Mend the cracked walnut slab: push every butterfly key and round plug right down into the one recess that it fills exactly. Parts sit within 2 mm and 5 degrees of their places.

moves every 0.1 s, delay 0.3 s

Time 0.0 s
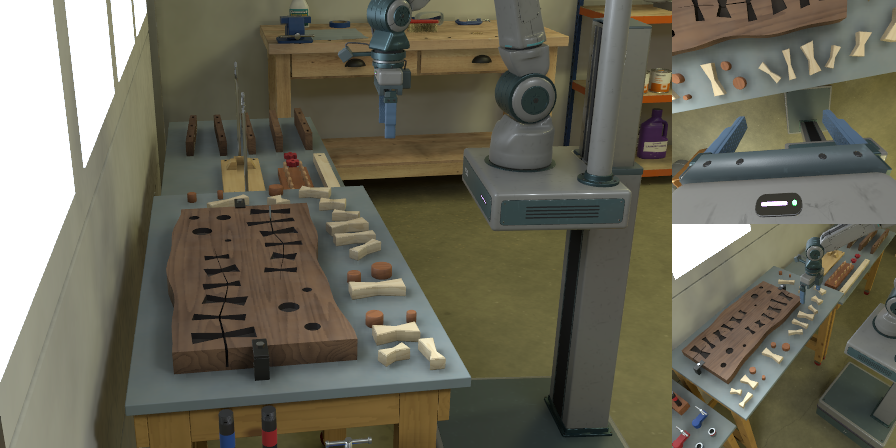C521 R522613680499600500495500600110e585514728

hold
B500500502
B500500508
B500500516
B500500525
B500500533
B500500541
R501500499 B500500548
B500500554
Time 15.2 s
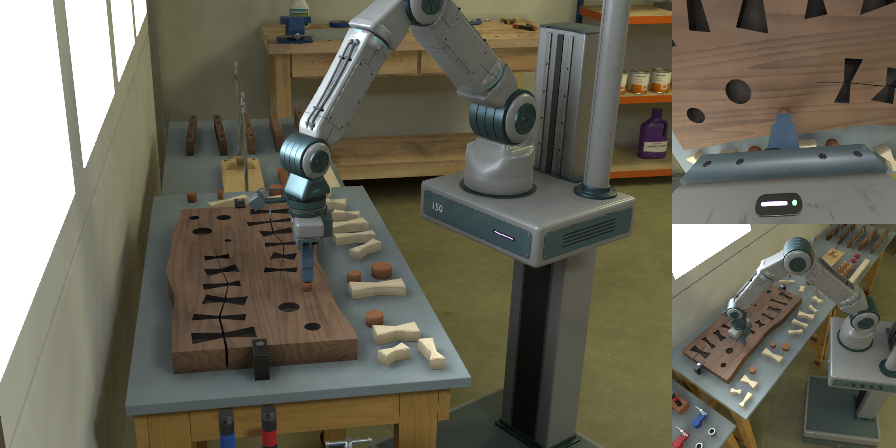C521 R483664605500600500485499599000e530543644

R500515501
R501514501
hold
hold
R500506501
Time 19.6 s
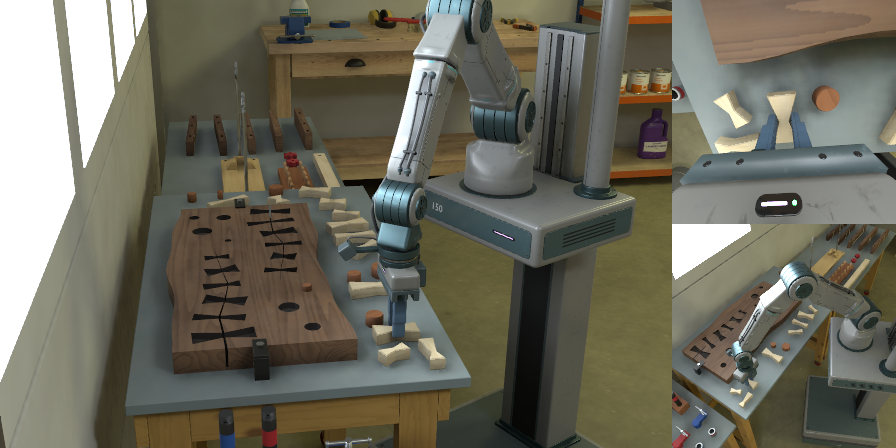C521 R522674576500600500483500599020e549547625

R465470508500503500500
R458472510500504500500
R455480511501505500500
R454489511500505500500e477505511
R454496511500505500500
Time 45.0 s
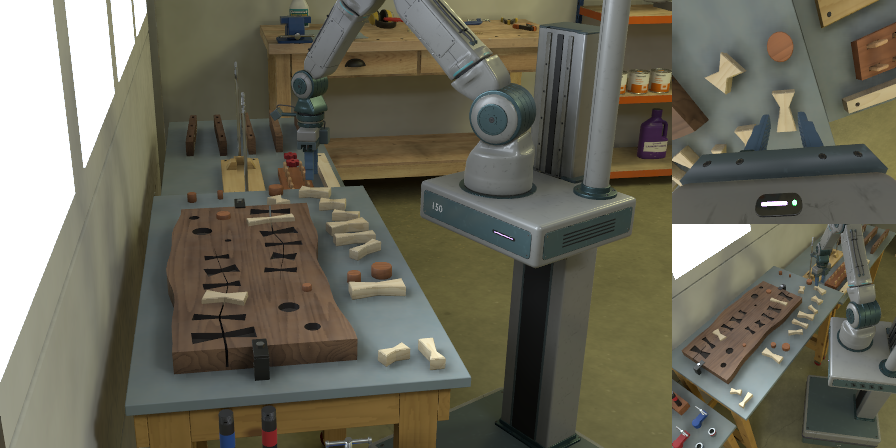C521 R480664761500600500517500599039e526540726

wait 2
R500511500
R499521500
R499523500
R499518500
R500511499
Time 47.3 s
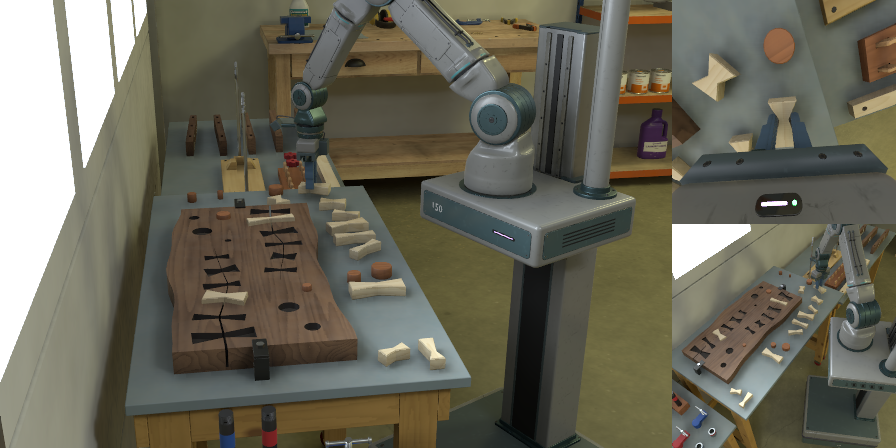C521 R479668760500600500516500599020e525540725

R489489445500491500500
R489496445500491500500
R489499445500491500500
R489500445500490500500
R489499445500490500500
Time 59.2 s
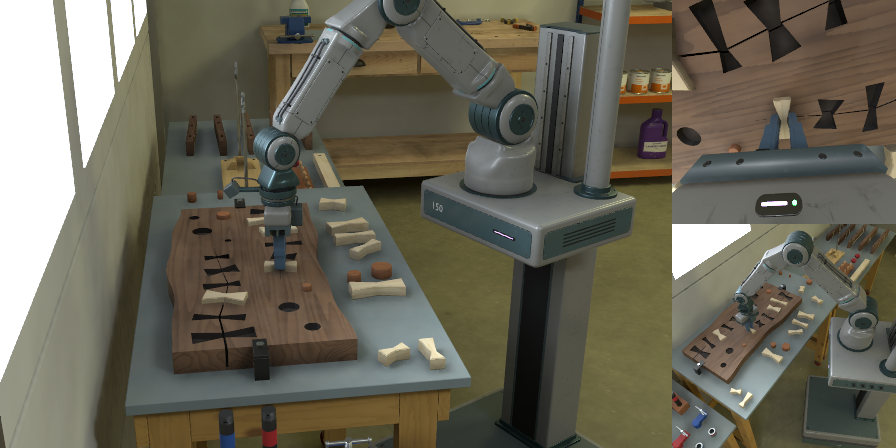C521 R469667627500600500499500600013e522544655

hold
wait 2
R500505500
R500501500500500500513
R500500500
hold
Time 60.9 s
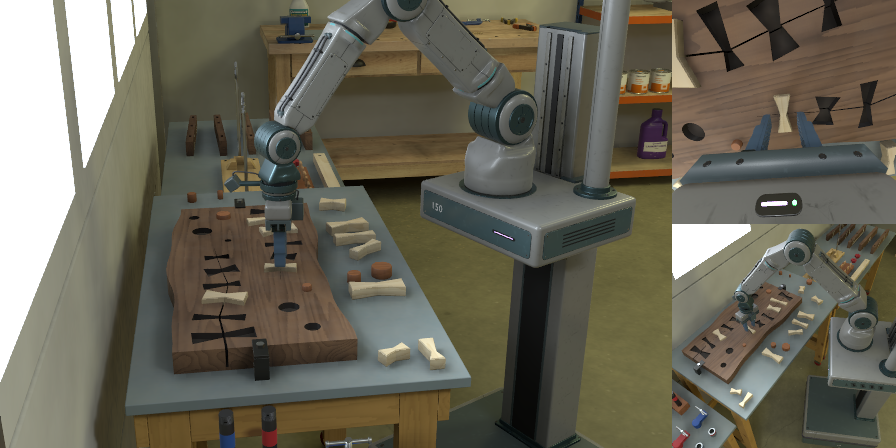C521 R470662627499600500499500600037e525540656

R544500508500495500500
R545501508500495500500
R542504508500495500500
R538507507500495500500
R528507505
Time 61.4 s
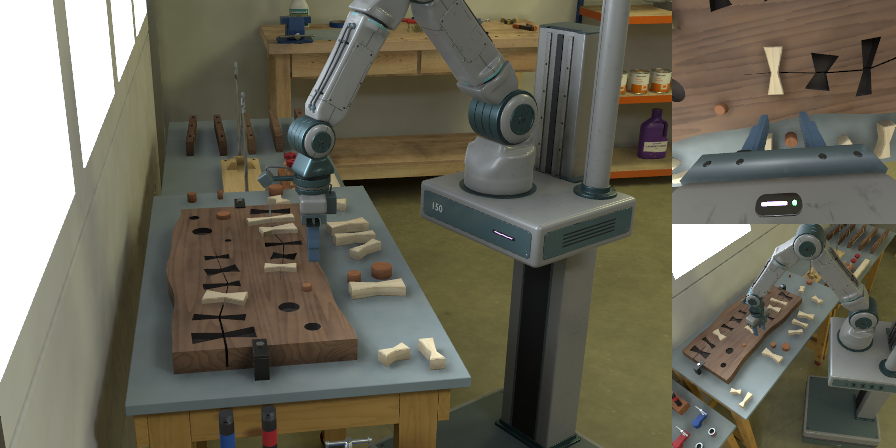C521 R490661631500600500491500600044e535531659

R517505503500498499500
R508503502
hold
hold
hold
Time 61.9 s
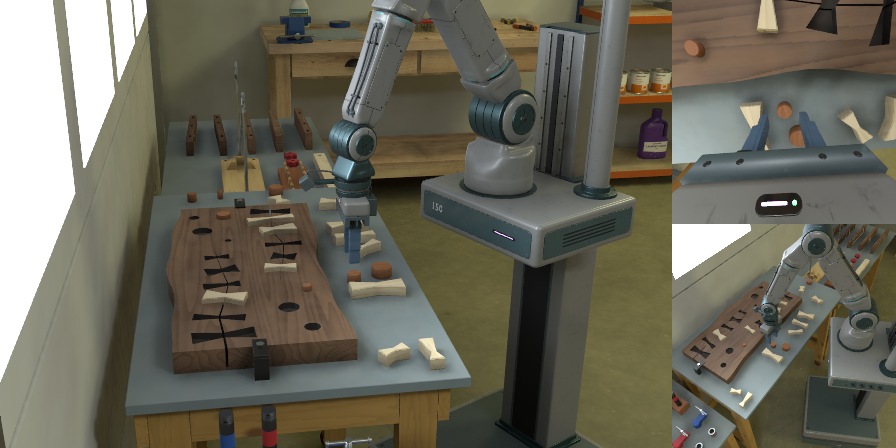C521 R505664633500600500484500599044e539529659

hold
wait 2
R499511500501500500500
R499521500
R499523499
R500517500
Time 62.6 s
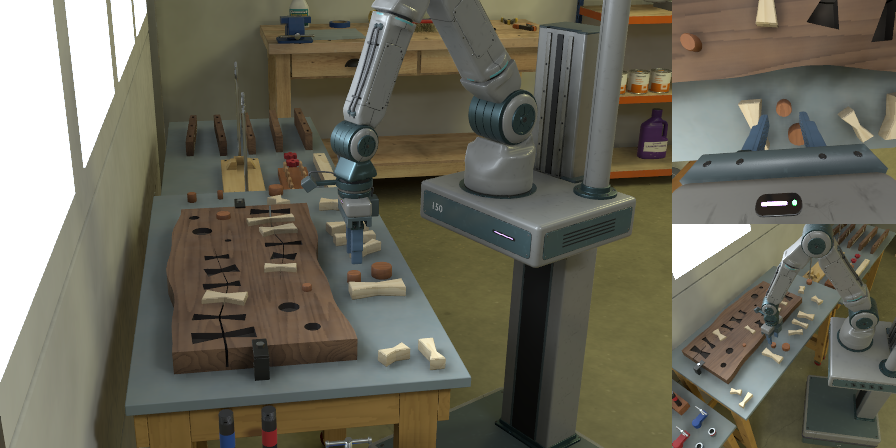C521 R505666634500600500484500599044e538530658

R501510501
R500505500500500501500
R500502500
hold
hold
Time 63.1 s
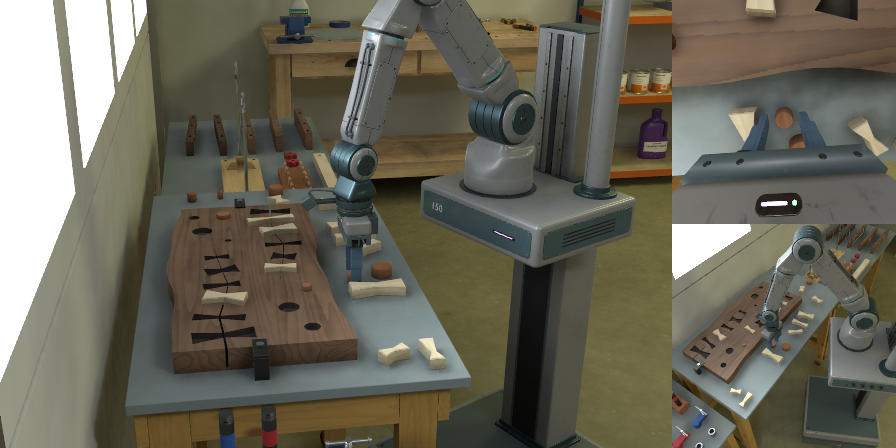C521 R504674634500600500484500599044e533535653

R500500500500500500460
R500500500500500500460
R500500500500500500461
hold
R500499500
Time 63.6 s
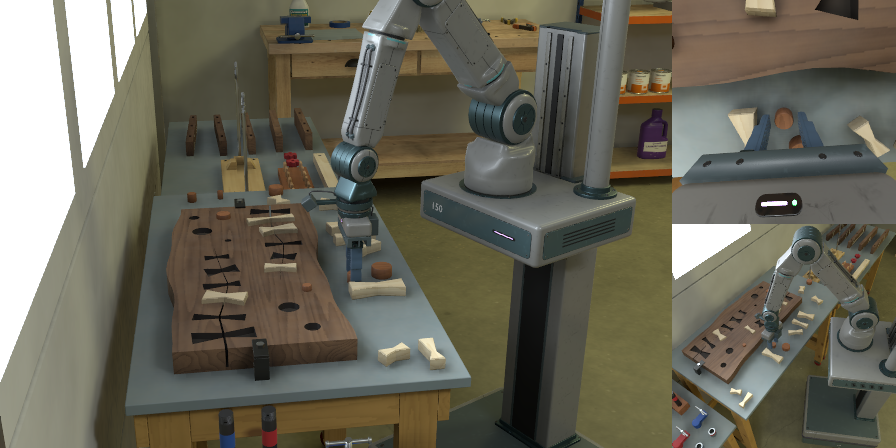C521 R505674634499600501484499599026e533535653

R500495500
R500490499
R499481494
R496472487
R493469475
R489471464
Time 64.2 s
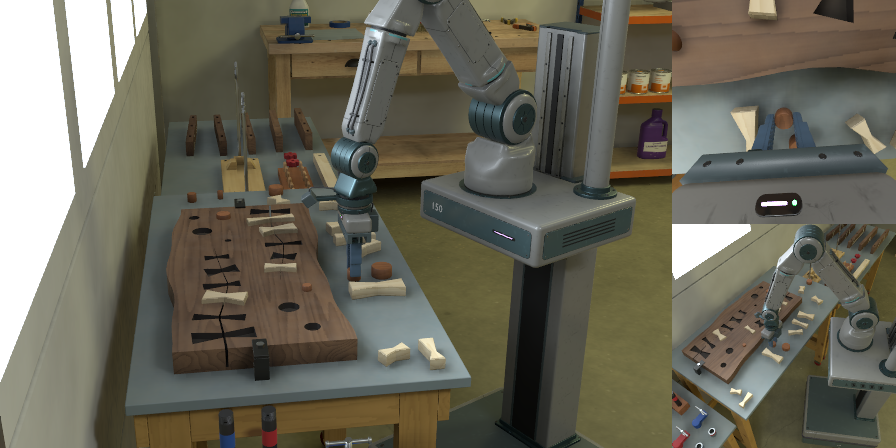C521 R504670633499600500484499599026e536532655

R487480456
R486489453
R486496451
R486499451
R486500452
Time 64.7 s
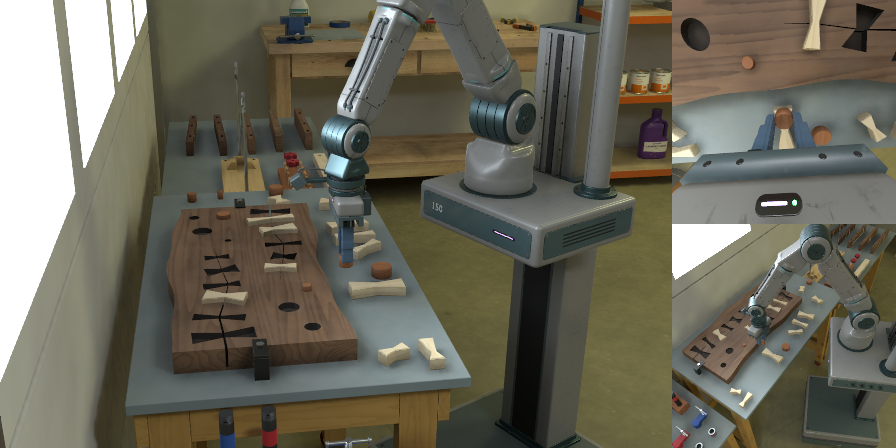C521 R499657614500600501484499599026e541531651

R486501452
R486501452
R486502452
R487503454
R488505459
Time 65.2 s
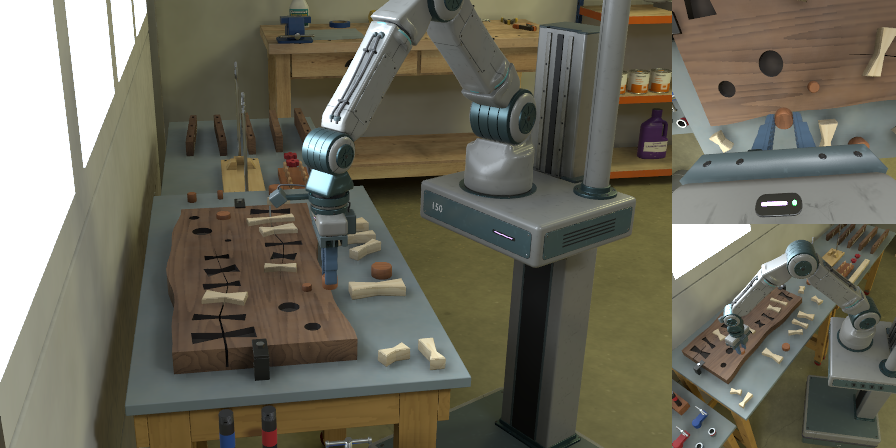C521 R492657588500600501485499599026e538542637

R491505470
R495504481
R498502492
hold
hold
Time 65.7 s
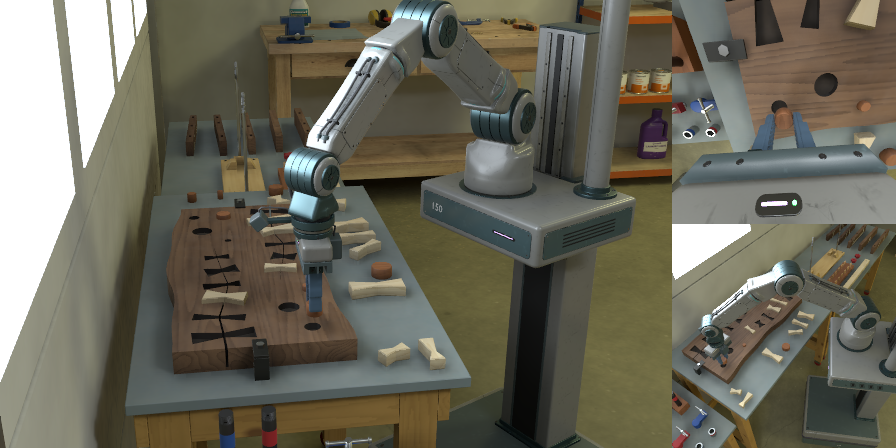C521 R487659570500600501485499599026e534555627

hold
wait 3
R499505500
R498510501
R499511501
R500508501
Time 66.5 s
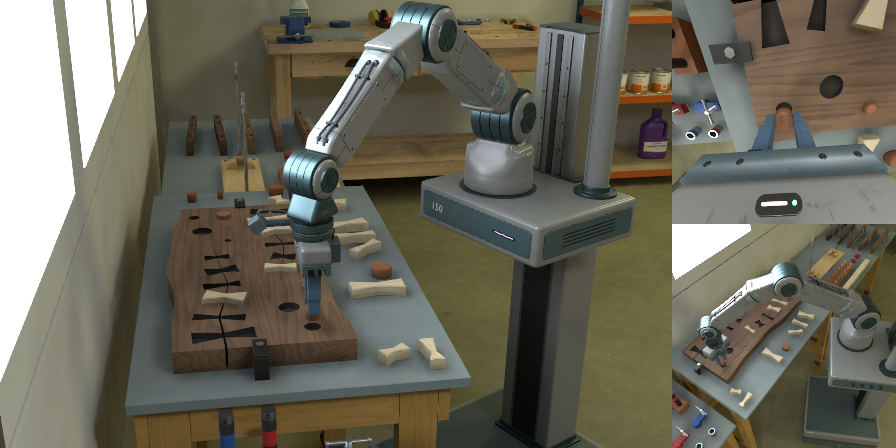C521 R487660569500600500485500599026e534556627

R500507500
R500507500
R500508500
R500509500500500500510
hold
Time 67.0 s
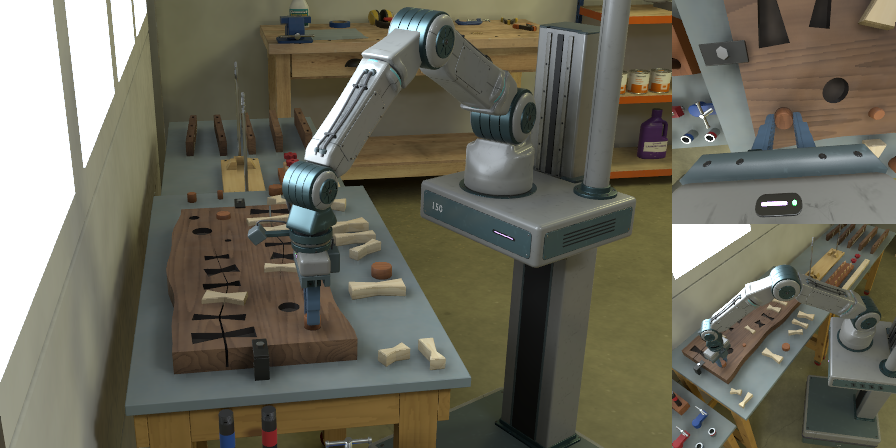C521 R486664569500600500485500599026e533558626

hold
R500499501
R500498501
R500491500
R501483500500500500464
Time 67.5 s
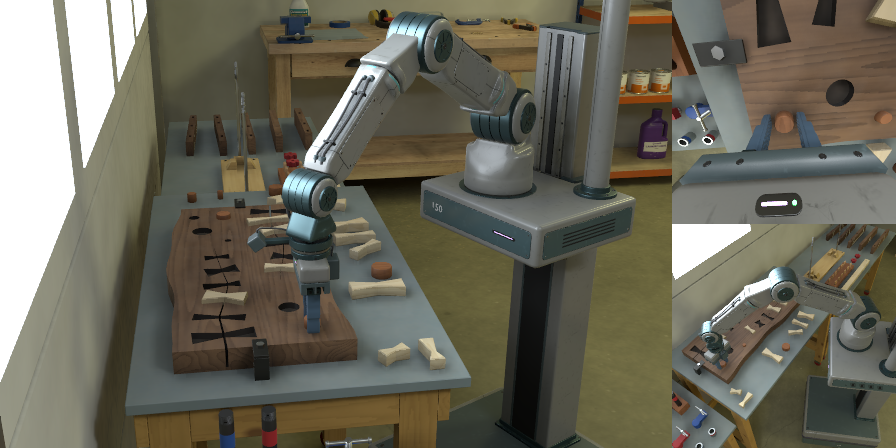C521 R486667569500600500485500599036e533559625

R501485500
hold
hold
R500501500
R500504500
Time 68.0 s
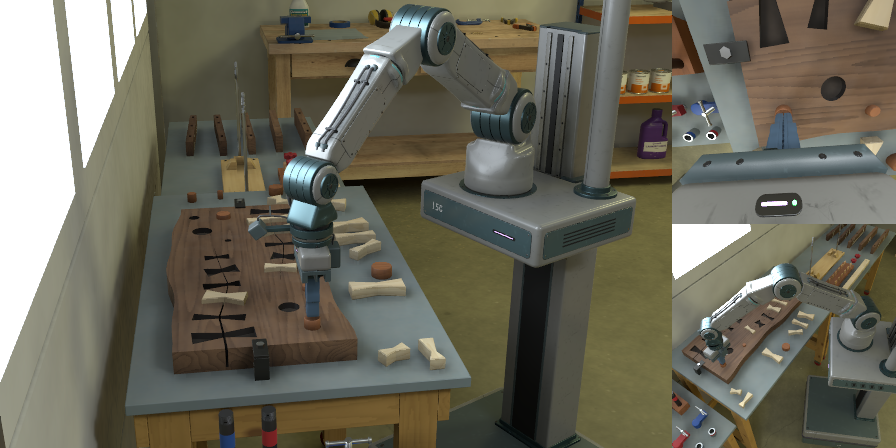C521 R486662569500600500484500599000e534557627

R500508500
R500511500
R500513501
R500518501
R501520501
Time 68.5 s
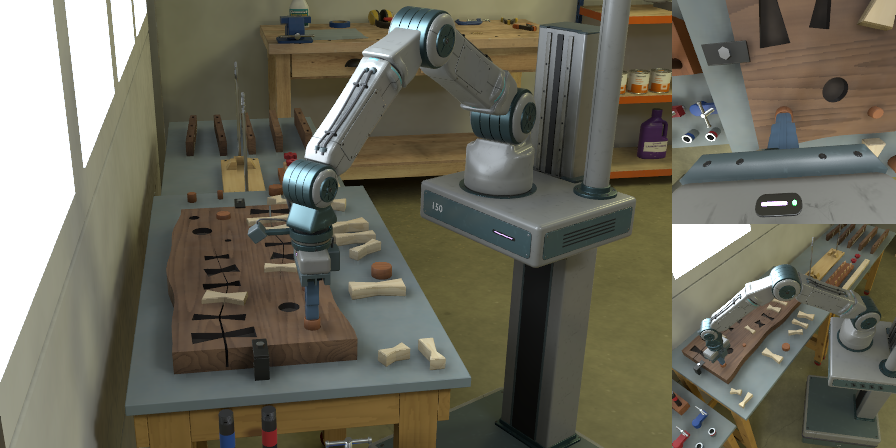C521 R486663569500600500485500599000e533557626

R501518501
hold
hold
R500507501
R500498501
R500494500
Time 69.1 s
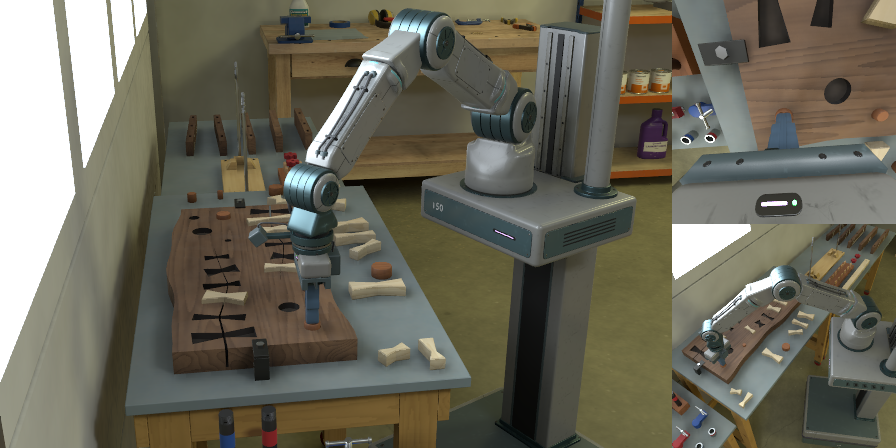C521 R486665569499600499484500599000e533558626

R501491500500500500510
R506491498499498500508
R513493496500495500510
R525495492500491500500
R537498488500488500513
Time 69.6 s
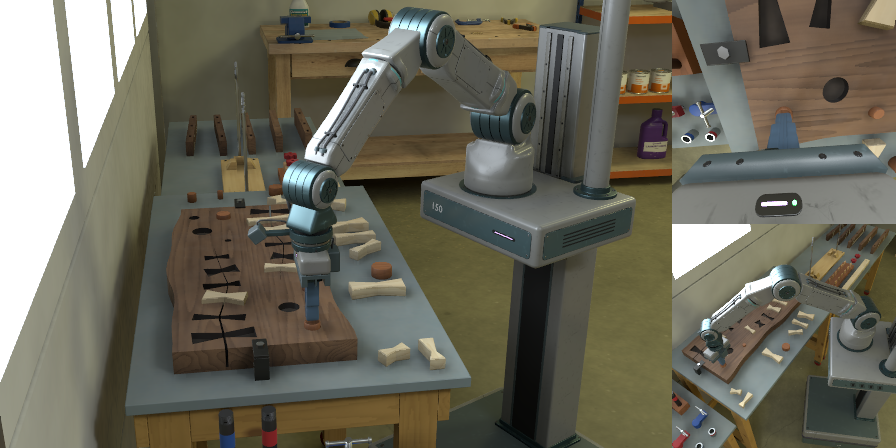C521 R487663569500600500484500599010e534556626

R545501486500485500500
R547502485500484500500
R545505486500484500500
R541507487500485500500
R530507491500489500500
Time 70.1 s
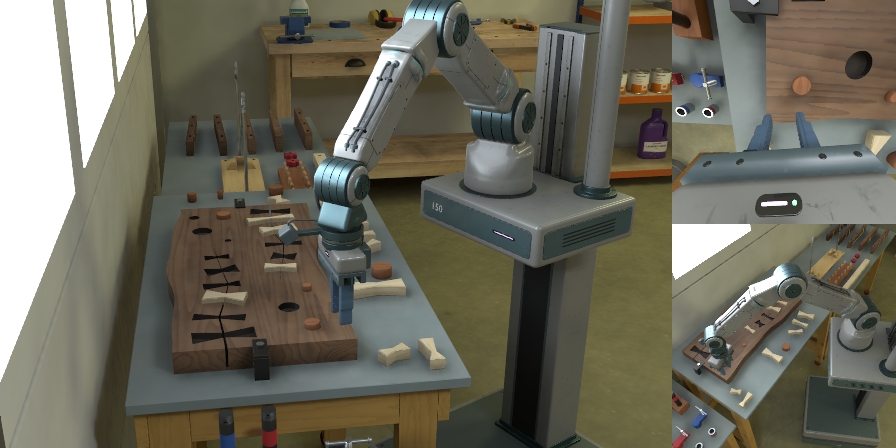C521 R504661564500600500465500594034e542552624

R519505494500493499500
R508503498
hold
R501500500
hold
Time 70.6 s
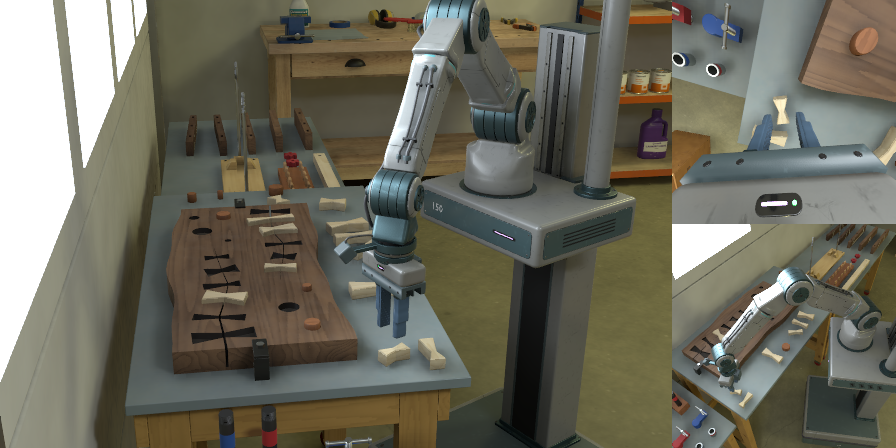C521 R520664559500600500446500584034e547551622

R500500500
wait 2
R500510500
R500520500500500501500
R500523500e494513493
R500518500e494511495
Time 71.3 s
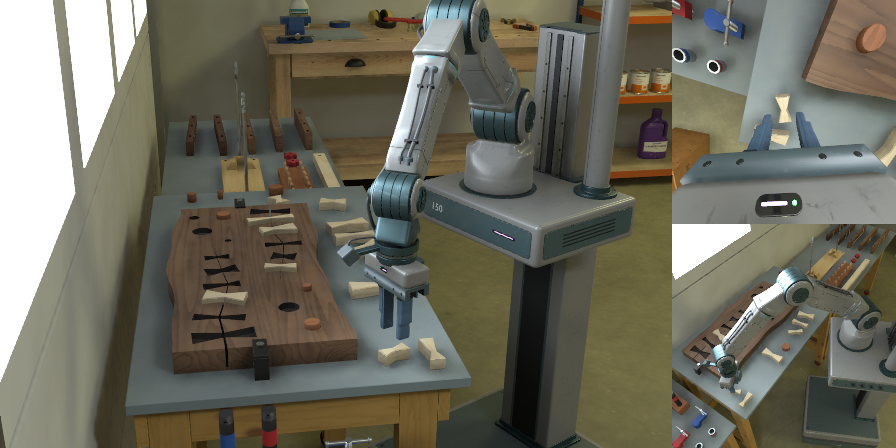C521 R520666559500600500446500584034e547552621

R499510501
R500505500
hold
hold
R500500500500499500466
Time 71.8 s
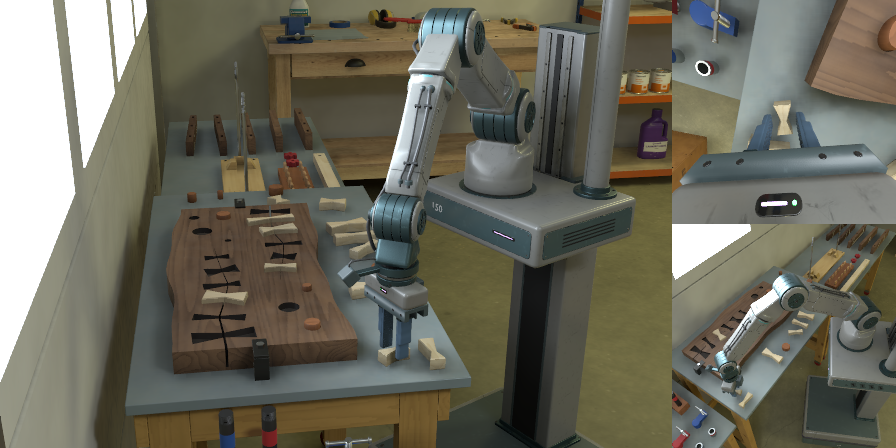C521 R520674559499600500446500584034e545557619

hold
R500500500500500500500
hold
R500499501
R499495501
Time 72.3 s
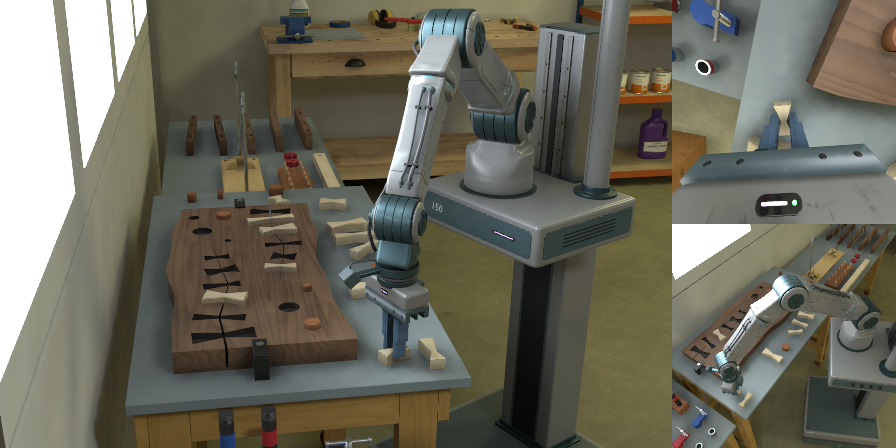C521 R520674558499600500446500584014e545557619

R496490504
R489480511500501500500
R482472519500503500500
R473469527500504499500
R467472534500504499500
R463481536500505500500
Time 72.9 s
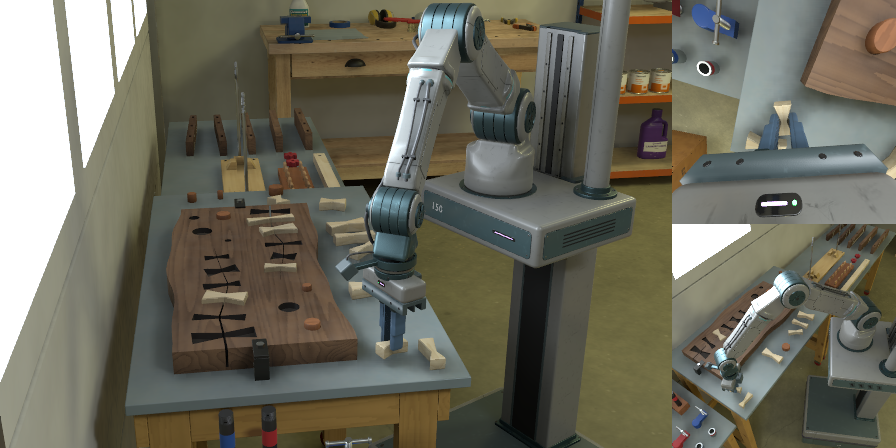C521 R517668561499600500447500585014e545551624

R463489537501505500500
R464496537501504500500
R463498537500504500500
R463500538500505500500
R464500537500505500500
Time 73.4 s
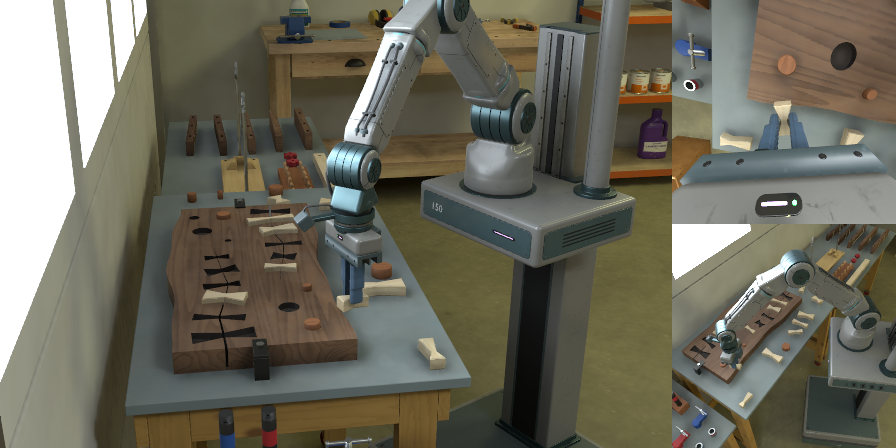C521 R499657579500600500454500589014e537543636

R464500536500505500500
R463500537500505500500
R463500537500504500500
R464500537500504500500
R464500537500505500500
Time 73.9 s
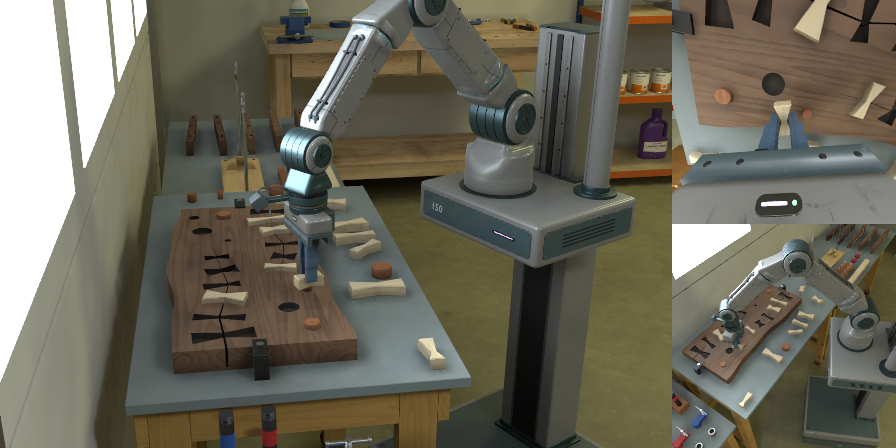C521 R480657599500600500462500592014e529543646

R463500537500505500500
R463500536500505500500
R463500536500504501500
R464500537500504501500
R464501536500505500500
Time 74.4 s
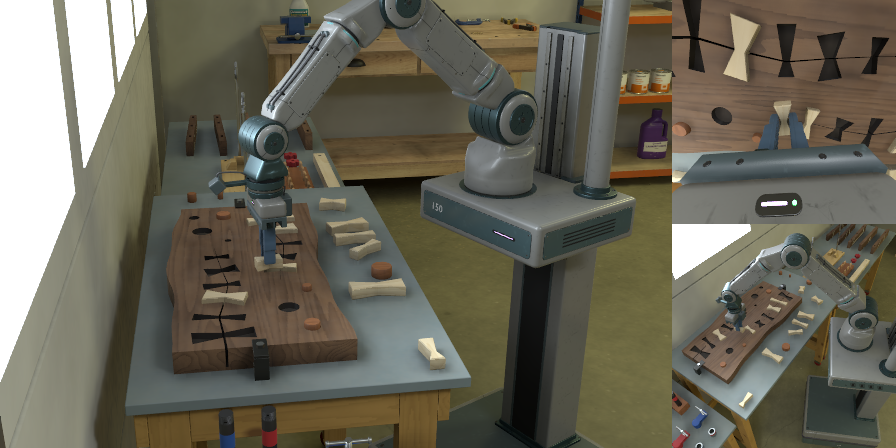C521 R460657618500600500469500595014e519546655

R466503534500505500500
R469505531500504500500
R477505523
R485504514500501500500
R493502506
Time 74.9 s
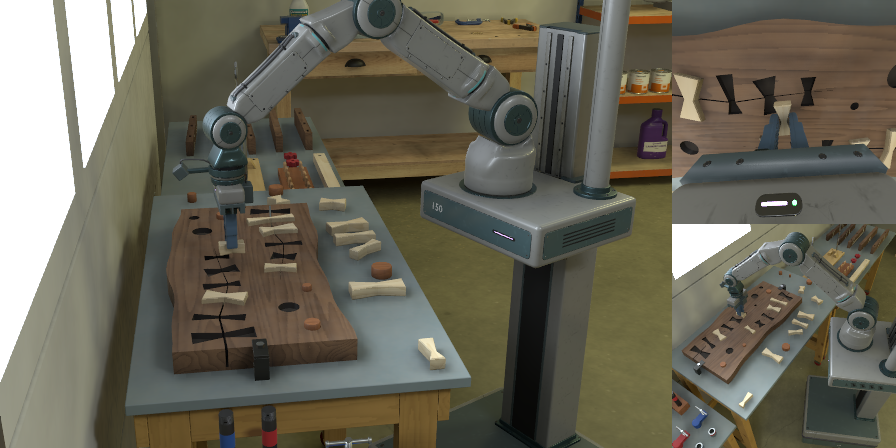C521 R442658637500600500478500597014e510553664

hold
hold
hold
hold
hold
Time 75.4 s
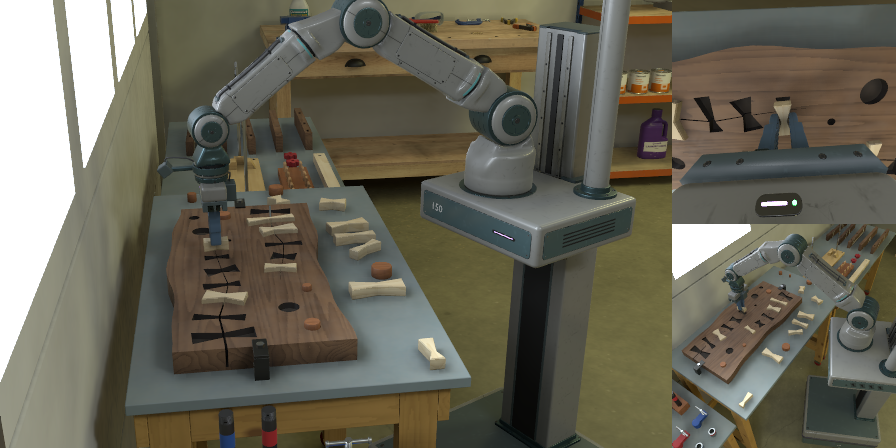C521 R436660642500600500479500598014e507555666

hold
R500505500500501500500
R500510500
R500511500
R500508500
R500507500
R500508500
R500509500
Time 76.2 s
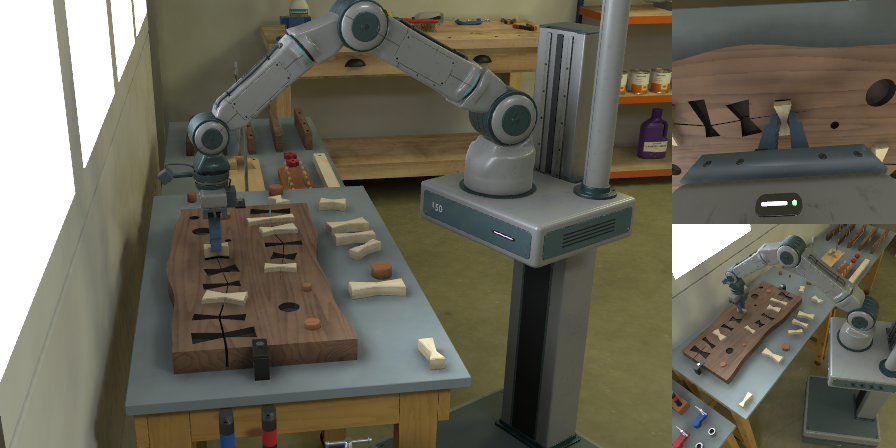C521 R436663642500600500480500598014e506557665

R501510500
R501512500
R501512500
R501513500
R501512500
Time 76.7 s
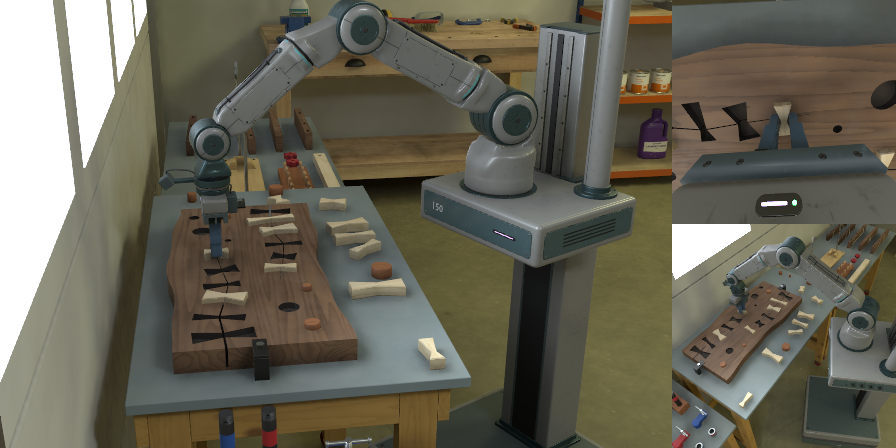C521 R436666642500600500480500598014e505559665

R501513500
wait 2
R500506500
R500501500501500499513
R500500500
hold
